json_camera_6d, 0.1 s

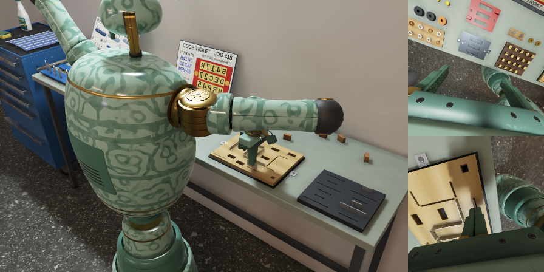R 170 88 1265, 3 84 54, -66 42 -62, 1. L -340 -410 1514, 4 84 54, 83 28 -49, 110. Base. Camera 1692, -3 -84 -54
{"right": {"position": [0.170, 0.088, 1.265], "rotation": [0.749, 0.336, -0.572, -0.662, 0.421, -0.620], "gripper": 0.001}, "left": {"position": [-0.340, -0.410, 1.514], "rotation": [0.559, -0.463, 0.688, 0.828, 0.276, -0.488], "gripper": 0.110}, "base": [0.000, 0.000, 0.000]}

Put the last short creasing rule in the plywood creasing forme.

{"right": {"position": [0.170, 0.093, 1.268], "rotation": [0.749, 0.335, -0.572, -0.662, 0.422, -0.619], "gripper": 0.000}, "left": {"position": [-0.340, -0.410, 1.514], "rotation": [0.559, -0.463, 0.688, 0.828, 0.276, -0.488], "gripper": 0.110}, "base": [0.000, 0.000, 0.000]}
